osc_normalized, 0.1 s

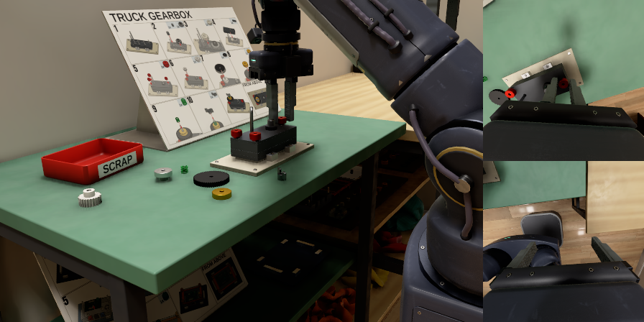R 266 -276 217, 0 0 -100, 0 -100 0, 110. L 471 -30 67, 0 0 -100, -44 -90 0, 23. Camera -22 703 263, 60 -74 -31, -78 -62 -3

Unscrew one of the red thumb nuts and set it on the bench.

[0.000, 0.000, 0.000, 0.000, 0.000, 0.000, -1.00, 0.000, 0.000, 0.000, 0.000, 0.000, 0.044, 0.75]
